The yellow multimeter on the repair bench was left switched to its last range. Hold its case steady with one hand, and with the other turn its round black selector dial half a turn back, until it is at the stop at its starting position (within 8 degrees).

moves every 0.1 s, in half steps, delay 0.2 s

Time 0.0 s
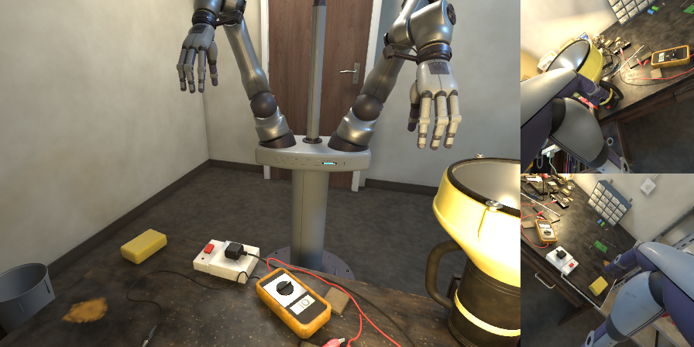C524 R466521447501600500478500403106t516488636i528615637m505616638r482616634 L586545399500600501522499598106t517512636i528385637m506384638r482384634

hold
Lt508496501i500496499m500499500
Lt540471501i501489495m500488499r500496499
Lt563438485i503473485m500473494r498484494
Lt556410463i504465475m500458482r497470485
Lt513403448i504469474m500460477r497470483
Lt485431459m500476483r497473480
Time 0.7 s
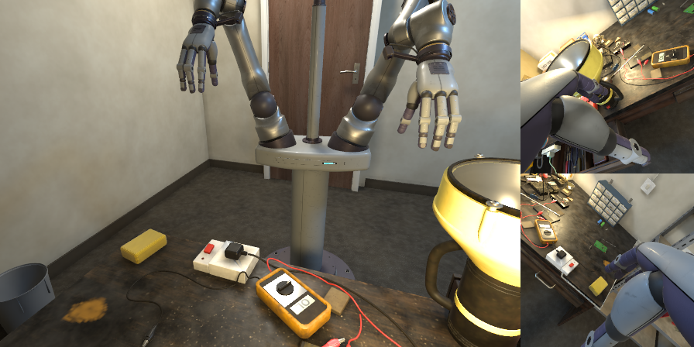C524 R466521447501600500478500403106t516488636i528615637m506616638r482616634 L586545399500600501522499598098t555487637i530373632m506372637r482379632

Li500497496r499489491
Lt486489496i500503503m500499499r499494494
Lt492502506i499511511m500522516r501511509
Lt490512514i498518516m500584525r506559525
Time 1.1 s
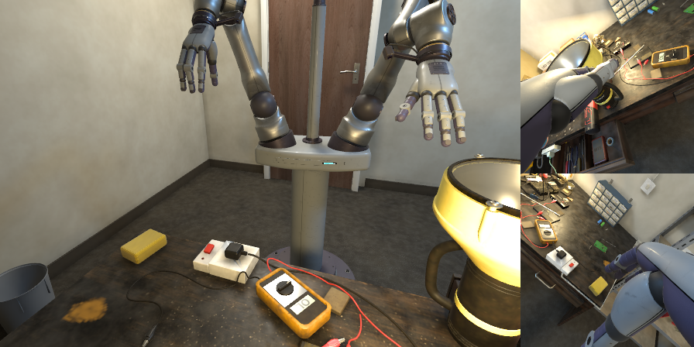C524 R466521447501600500478500403106t516488636i528615637m506616638r482616634 L586545399500600501522499598036t570391584i533343608m505334615r478345611

Lt482519517i497522517m500627486r510611502
Lt473520513i498517511m500611452r509611465
Lt476510507i499508505r505573446
Li500504502m500515474
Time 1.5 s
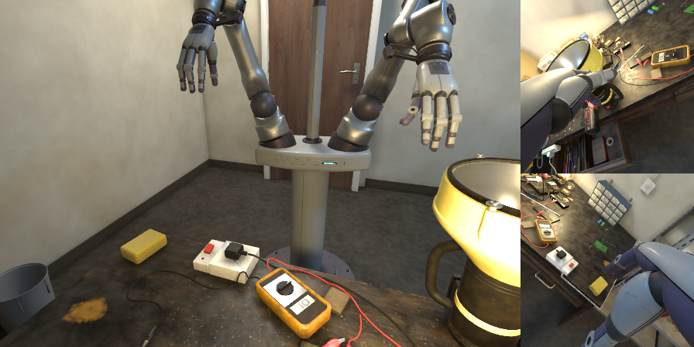C524 R466521447501600500478500403106t516488636i528615637m505616638r482616634 L586545399500600501522499598000t562403598i531361624m506413641r484402636

Lt492506497i499507504m500503490
Lt500510498m500501495r500502491
R504506493498502500500t500505501i500495501m500495500r500495500 L495504495500502500500t499506501
R509516479498504498500 L488510489498506500500t499504500
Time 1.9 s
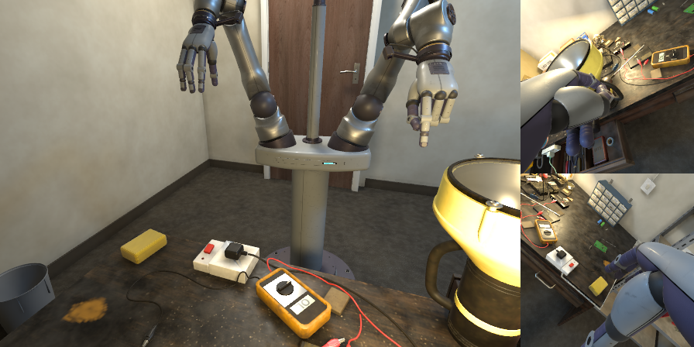C524 R466521447501600500478500403106t516488636i528615637m506616638r482616634 L586545399500600501522499598000t538408604i530371630m506472588r489475583

R516530463497506495500i499495500m500495500r500495500 L478518479498510500500
R524540448493508492500t500504501i500499500m500499500r500497500 L470524469496512499500
R529548435492510492500t500510502i500496501m500498500 L461530463497516497500
R532552429492512492500t500502500i500499500m500499500 L458530460497518497500
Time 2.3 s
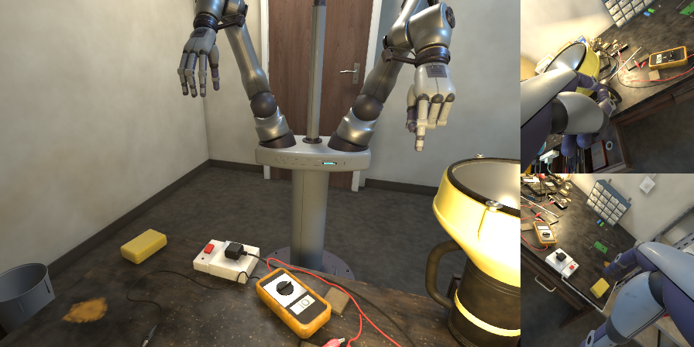C524 R468524443502600499475499403101t517493637i528610638m506611638r483611634 L584547397500600500526500597000t536414604i529376633m505473584r489475577

R535554426492512490500t500505501i500496501m500498500 L456532458494518499500
R535552424492512490500t500506501i500495501m500497501 L456532456494518501500
R535552422492512492500t500496499i500501499m500499500 L456532456494518501500
R535552422492512492500i500503499 L454530455492518498500
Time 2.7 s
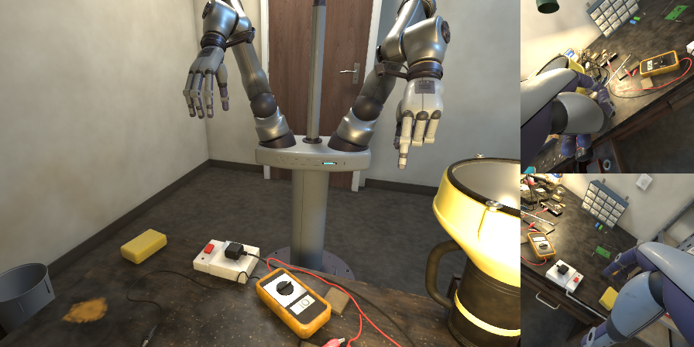C524 R475535428508599493467496406094t517498638i528607639m506610638r483609634 L575553388502600497538502592000t536414604i529376633m505473584r489475577

R535552422492512490500 L454530455492518498500
R535550424490512490500m500501500 L456530458492518500500
R535550424490512492500 L456530456492518500500
R535552424492514492500 L454532455492520500500
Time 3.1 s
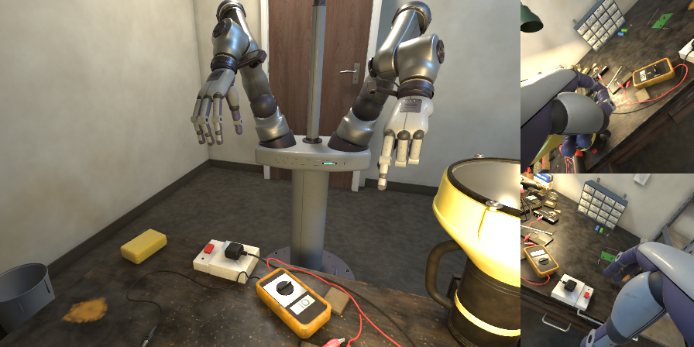C524 R483546411514598487458494410097t516495637i528608638m506609638r483609634 L565560378502600492550506586000t536414604i529376633m506473584r489475577

R533554423492514490500 L456534456492520500500
R533554423490512490500 L458534458490520500500
R531556425490512490500 L458534460490518500500
R532556427490514490500 L458534458490518500500
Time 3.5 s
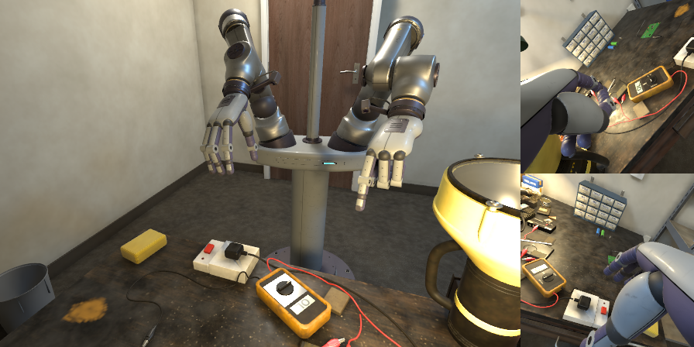C524 R491558394519596479449491415098t516494637i528608638m506609638r483609634 L555567369500599486562511577000t536414604i529376633m505473584r489475577

R532560429490514490500 L460536459488520499500
R532562429490514492500 L461538461487522501500
R529566433490516492500 L463540463487522501500
R528568438490516490500 L466542468485520501500
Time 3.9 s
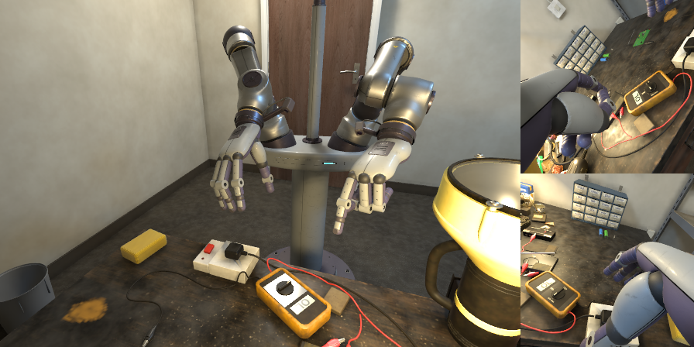C524 R500572376524592470439490421098t516494637i528608638m505609638r483609634 L545576358497597477574517565000t536414604i529376633m506473584r489475577

R521564449490514490500 L471538473485518501500
R517556461492512492500 L478534477488516499500
R513546470493510492500 L485528484490514500500
R509534479495506495500 L490522490492510500500
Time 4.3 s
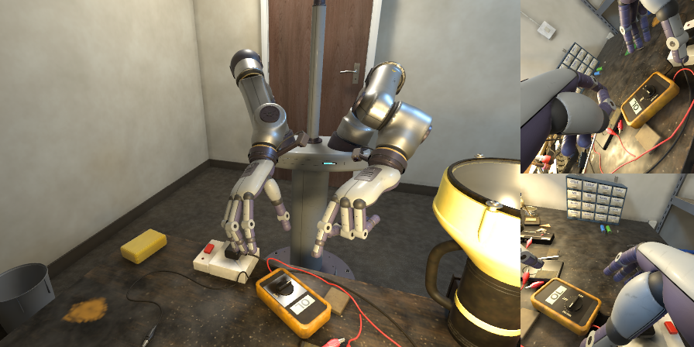C524 R505585364526589462431490428098t516494637i528608638m506609638r483609634 L538583352493595469582523553000t536414604i529376633m506473584r489475577

R505520489497504497500 L493512492494506501500
R501510496
hold
hold
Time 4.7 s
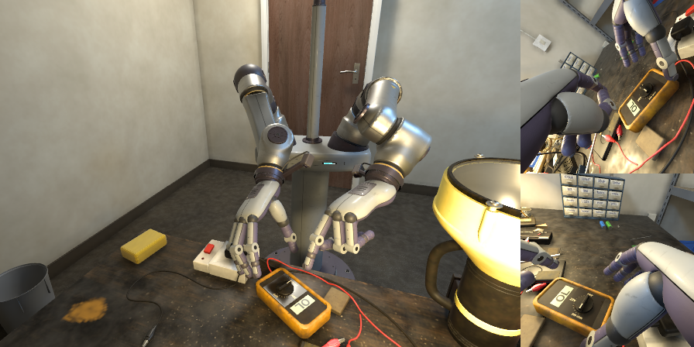C524 R507592360527586458427490432098t516494637i528608638m506609638r483609634 L536588349491593464586526544000t536415604i529376633m505473584r489475577

R500502498t500501500
R500514492t500505500i500495500m500496500r500495500
R501530486t500505500
R501542486500502500500t500505500m500496500r500495500
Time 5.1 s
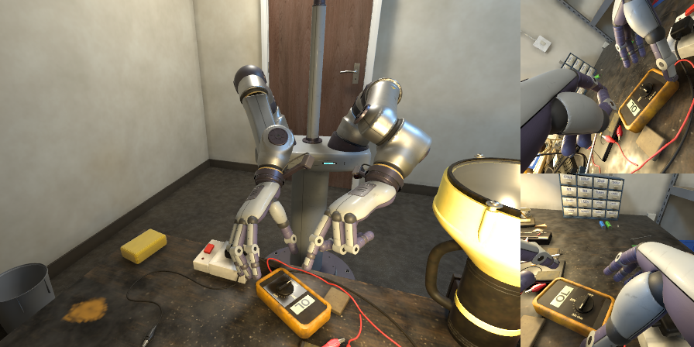C524 R507593359527586457427490432098t516494637i528608638m505609638r483609634 L536588349490593464586526544000t536414604i529376633m506473584r489475577

R500542490t500505500i500496500m500495500r500495500
R499536496t500505500i500496500r500495500
R500526498t500505500i500496500m500495500r500495500
R500514500t500505500i500496500m500495500r500495500
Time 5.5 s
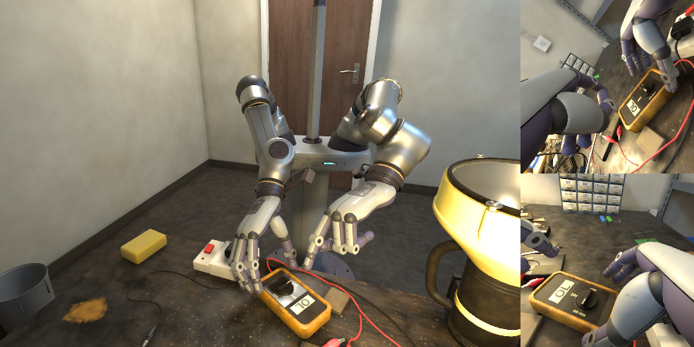C524 R507600357527586457426490433087t517501637i527603638m505604638r484603634 L536588349490593464586526544000t536414604i529376633m505473584r489475577

Rt500505500i500496500m500495500r500495500
Rt500505500i500496500m500495500r500495500
Rt500499500i500496500m500495500r500495500
Ri500501500m500495500r500495500
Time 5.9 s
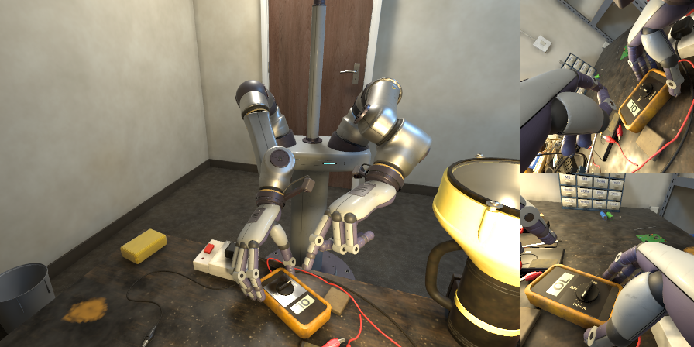C524 R507604356527586457426490433076t517506637i527598638m506598638r484597634 L536588349490593464586526544000t536415604i529376633m505473584r489475577

Rt500501500i500499500m500500499r500497500
Rt500514500i500495500m500499499
Rt501526498i499487500m500495499
R500502500t501532496i499483499m500491499r500496500
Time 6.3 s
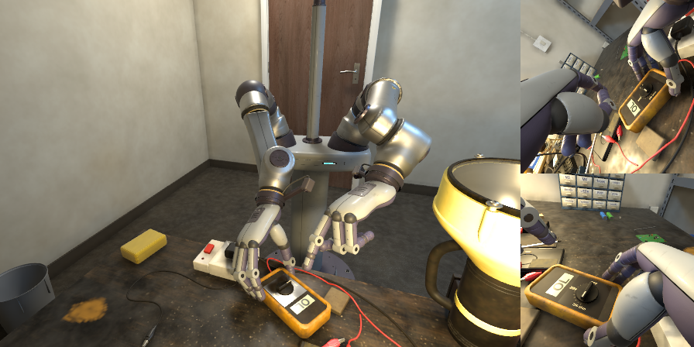C524 R507604356527586457426490433074t517505637i527597638m506594638r485592634 L536588349490593464586526544000t536415604i529376633m506473584r489475577

R500506500t501529496m500490499
R500510502t501530496i499481499m500488499
R500512502r500495499
hold
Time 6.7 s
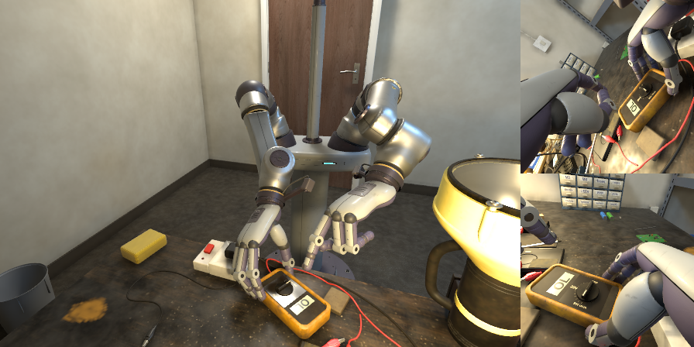C524 R507604356527586457426490433070t517509637i527596638m506595638r485592634 L536588349490593464586526544000t536415604i529376633m506473584r489475577

hold
L496516507
L493534515
L489544524
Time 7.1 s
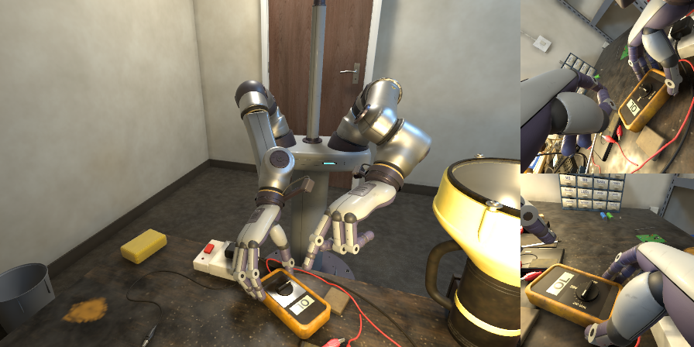C524 R507604356527586457427489433070t518509637i527596638m505594638r485591633 L536588349490593464586526544000t536414604i529376633m506473584r489475577

L483546533
L475540538
L473534541
L475524540
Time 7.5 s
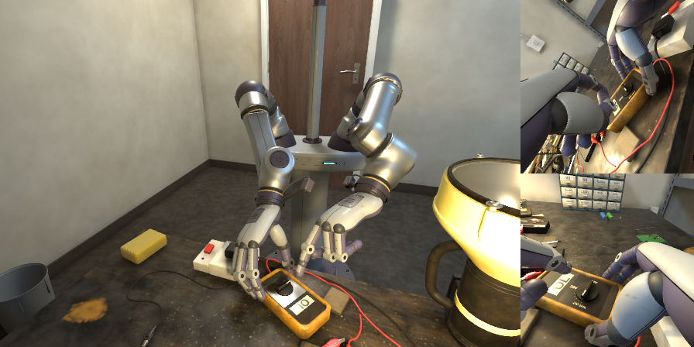C524 R507604356527586457427489433070t518509637i527596638m506594638r485591633 L533598355491593464586526544000t536414604i529376633m505473584r489475577

L479518530
L488520518
L495522505
L500520500
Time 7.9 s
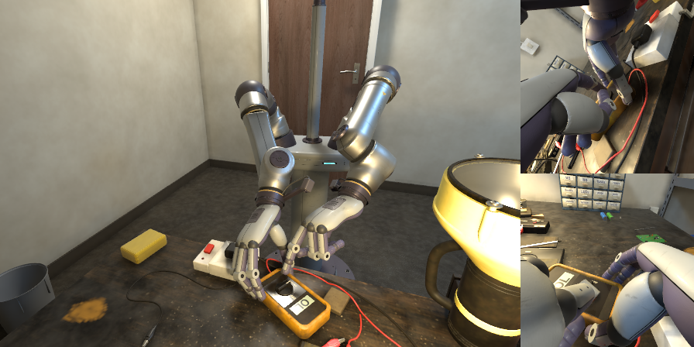C524 R507604356527586457427489433070t518509637i527596638m505594638r485591633 L528603363491593464586526544000t536414604i529376633m506473584r489475577

L500512500
Rt499530496m500489498r500495500 L503504497
L506502493
L508502492
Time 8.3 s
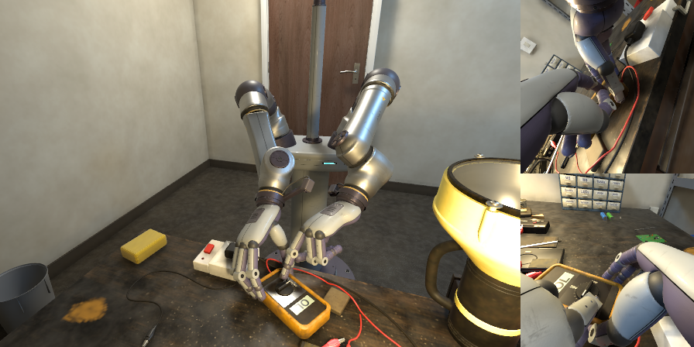C524 R507604356527586457427489433070t518509637i527596638m506594638r485591633 L527606363491593464586526544000t536414604i529376633m506473584r489475577

L510500490
L510500490i500499499
L513500488
L511500486
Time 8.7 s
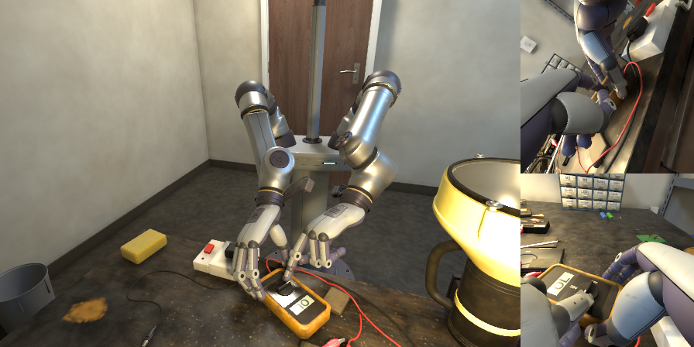C524 R507604356527586457427489433070t518509637i527596638m506594638r485591634 L529606361490593464586526544000t536414604i529376633m505473584r489475577

L511500486i500501500
L507502485i500501501
L507502485i500502501
Rt498530496
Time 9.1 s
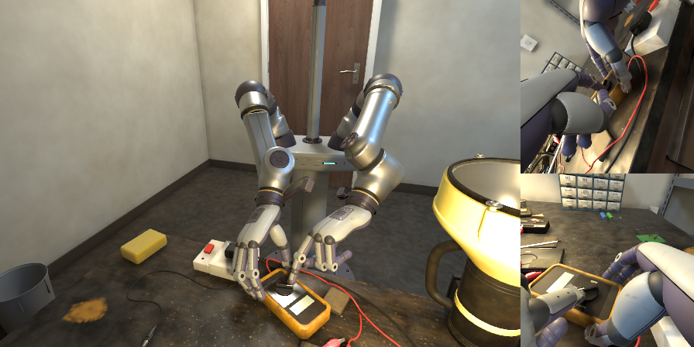C524 R507604356527586457427489433069t518509637i527596638m505594638r485591634 L531606359490593464586526544000t536414604i529376632m505473584r489475577

hold
Li500499500
Li500499500
L498500498
L493500492
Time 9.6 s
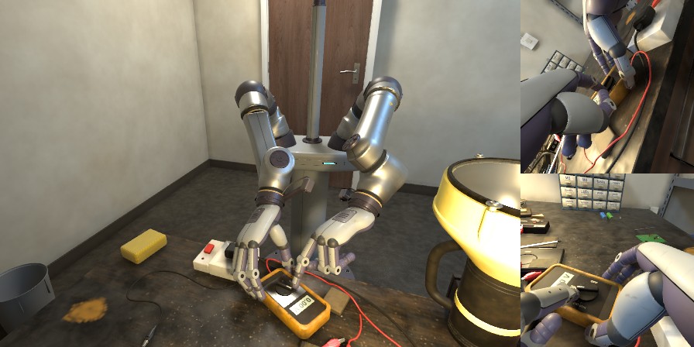C524 R507604356527586457426489433069t517509637i527596638m505594638r485591634 L532606357490593464586526544000t536414604i529376633m506473584r489475577

L490500490
L488502489
L488502491
L488504491i500498499
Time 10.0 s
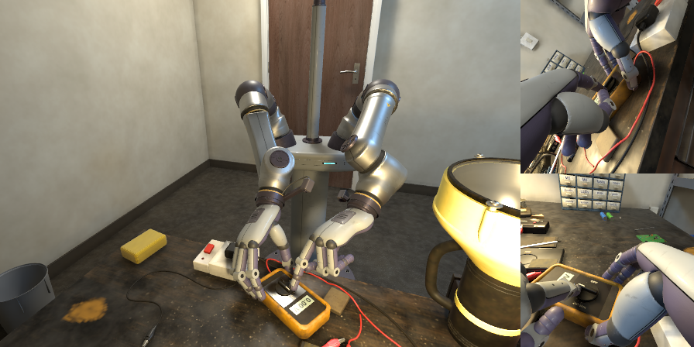C524 R507604356527586457426489433069t517509637i527596638m505594638r485591634 L531606356490593464586526544000t536414604i529377634m506473584r489475577

L488504491
Rt497530496i499482499 L489504494i500497498
L493504496
hold
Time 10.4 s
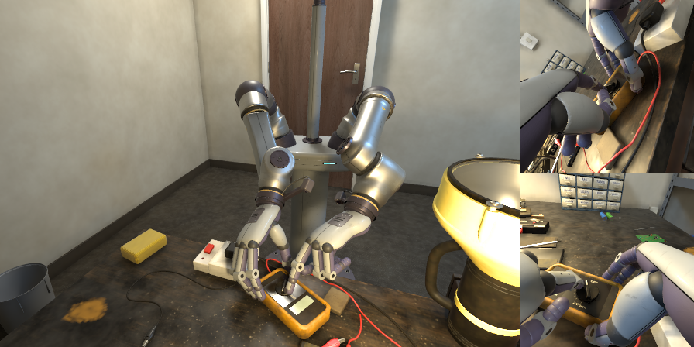C524 R507604356527586457426489433070t517509637i527596638m506594638r485591634 L529606354490593464586526544000t536414604i529376633m506473584r489475577

L498502500
hold
hold
L500500500
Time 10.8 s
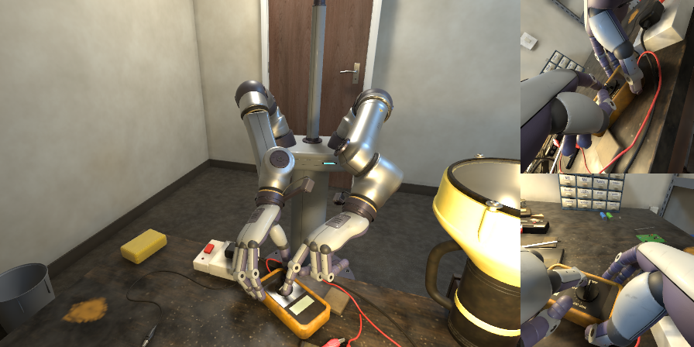C524 R507604356527586457426490433070t517509637i527596638m506594638r485591634 L528607353490593464586526544000t536414604i530374631m505473584r489475577

Li500501501
L498500500i500502501
L496500499
L494502499i500503502
L494502501i500503502
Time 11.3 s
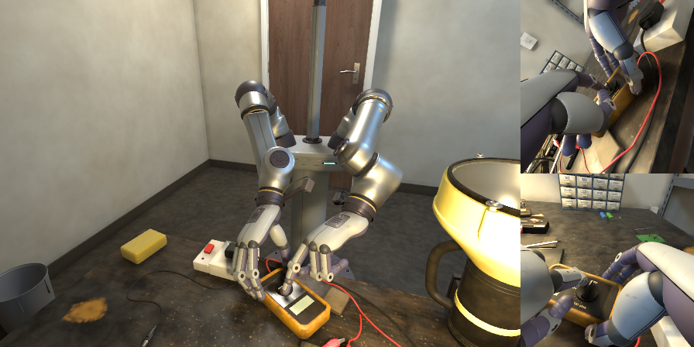C524 R507604356527586457426490433070t517509637i527596638m506594638r485591634 L527606353490593464586526544000t536414604i530374632m505473584r489475577

L495502503
L495502505i500501500
L494502507
L494502507
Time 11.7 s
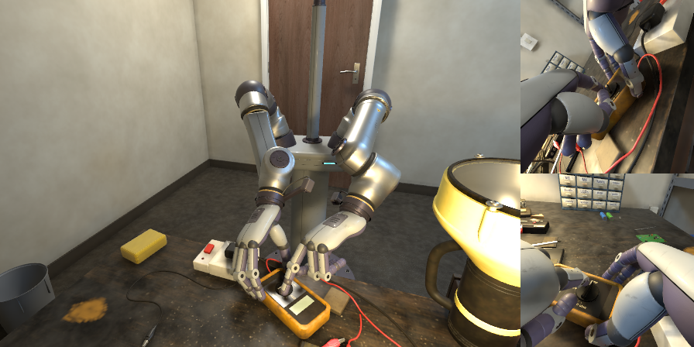C524 R507604356527586457426490433070t517509637i527596638m506594638r485591634 L527606354490593463585527545000t536414604i529376633m505473584r489475577

L498500502
L503496497
L505488495
L505478497
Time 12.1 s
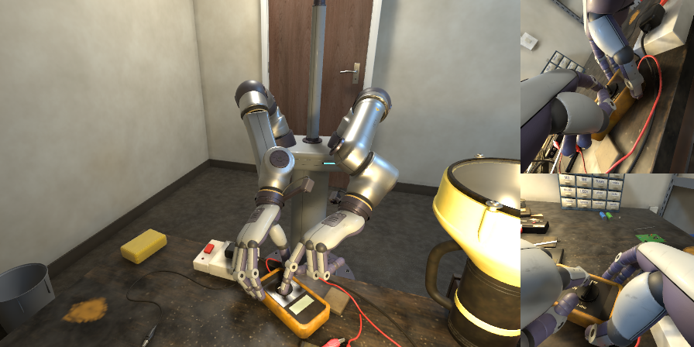C524 R507604357527586457426490433070t517509637i527596638m506594638r485591634 L526606354491593464585526545000t536414604i529377633m506473584r489475577

Rt496530496i499482499 L508472493i500499500
L515470489
L522464482
L527458481
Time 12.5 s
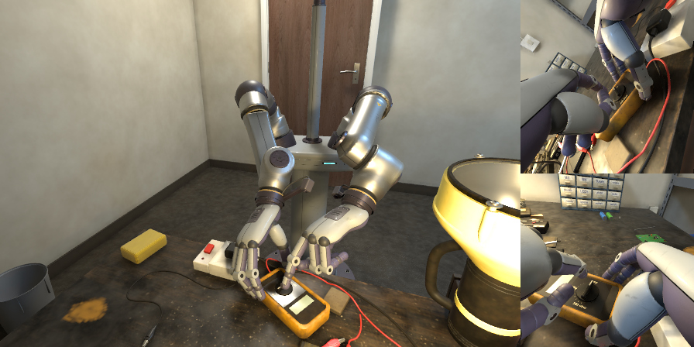C524 R507604357527586457426490433070t517509637i527596638m505594638r485591634 L528601353491593464586526544000t536414604i529376633m505473584r489475577

L524460483
L522460484
L512476490
hold
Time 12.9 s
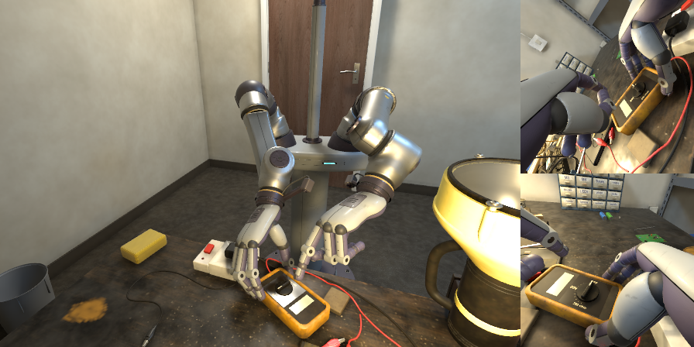C524 R507604357527586457426490433070t517509637i527596638m506594638r485591634 L533592349490593464586526544000t536415604i529376633m505473584r489475577

hold
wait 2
R502506500t497526497i499485500m500491499r501496500 L500496500
R502502498t499511500i500494500m500496500r500498500 L500490502
R502502498t500499500i500501500m500501500r500501500 L502484502
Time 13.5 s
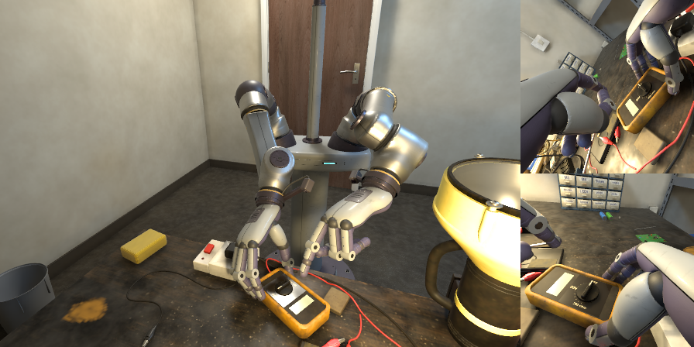C524 R507604357527586457426490433070t517509637i527596638m505594638r485591634 L534590348490593464586526544000t536414604i529376633m506473584r489475577

Rm500501500r500501500 L502478502
Rt500499500i500502500m500502500r500502500 L501474504
R500498500t500498500i500502500m500502500r500502500 L499472506
R500484500t500495500i500504500m500505500r500505500 L501470504
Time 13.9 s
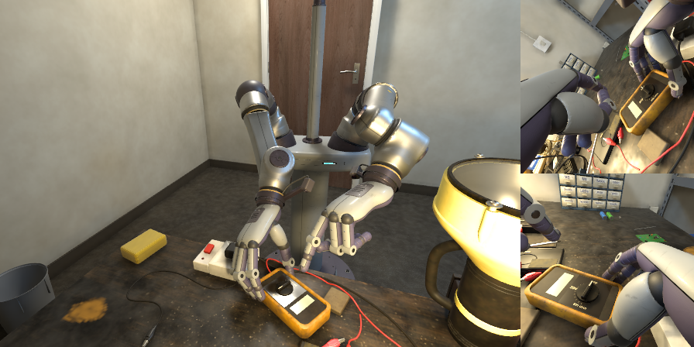C524 R507604356527586457426490433073t517507637i527597638m505596638r485592634 L534587348490593464586526544000t536414604i529376633m505473584r489475577

R500466500t500490500i501509500m500509500r499513500 L501474504
R500446502t500486500i501514500m500514500r498517500 L503476505
R499430504t500486499m500515500r498517500 L501478504
R503418507i501507499r499511500 L501480504
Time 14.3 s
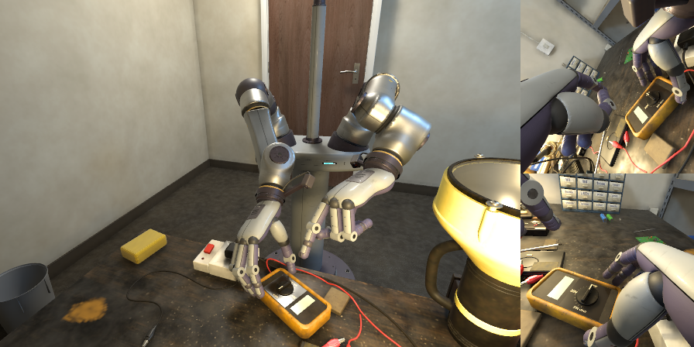C524 R507601356527586457426490433083t517502637i527602638m506601638r484598634 L534581349490593464586526544000t536414604i529376633m506473584r489475577

R502422509i500503499 L500484502
R502434511 L500486502
R504446511 L500492502
R504462509 L500494500
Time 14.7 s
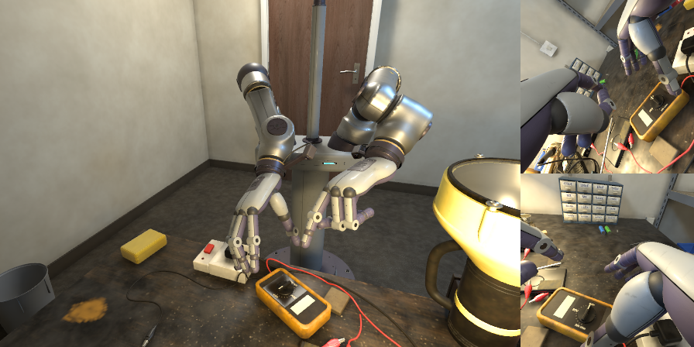C524 R507585358527586457426490433106t517488636i528614638m505615638r482615634 L534577350490593464586526544000t536414604i529376633m506473584r489475577

R503476507 L500498500
R499488504 L500498500
R500496502
L500500500
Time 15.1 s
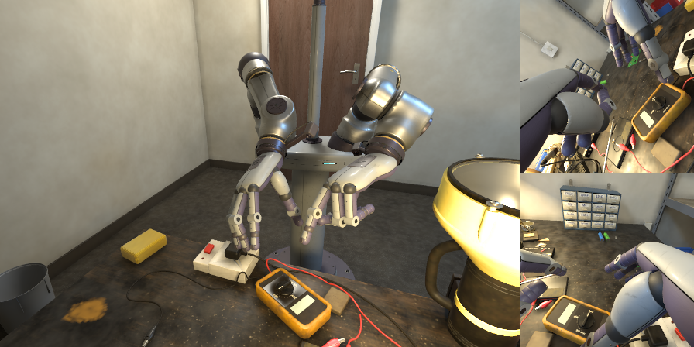C524 R508576360527586457426490433106t517488636i528615637m505615638r482616634 L534576350490593464586526544000t536415604i529376633m505473584r489475577

hold
hold
hold
hold
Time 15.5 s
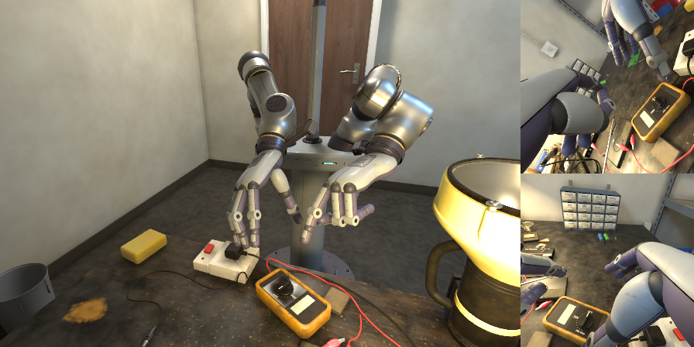C524 R508575360527586457426490433106t517488636i528615637m505615638r482616634 L534575350490593464586526544000t536414604i529376633m505473584r489475577

hold
hold
hold
hold
